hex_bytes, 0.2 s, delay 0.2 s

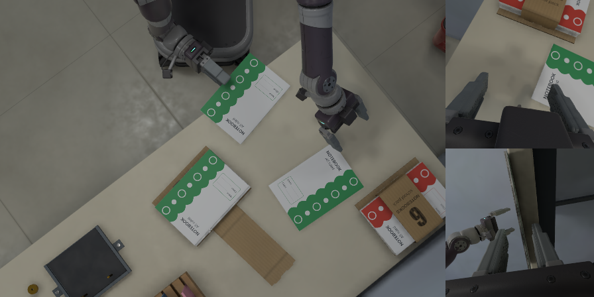R 7 1357 332, 75 0 -66, 0 100 0, 38. L 322 1288 187, 49 77 -41, -65 1 -76, 94. Base. Camera 1362, 0 99 11, 100 0 0

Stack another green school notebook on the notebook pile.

7FD7FE80F80080080098C8027FA800800800800000800800800
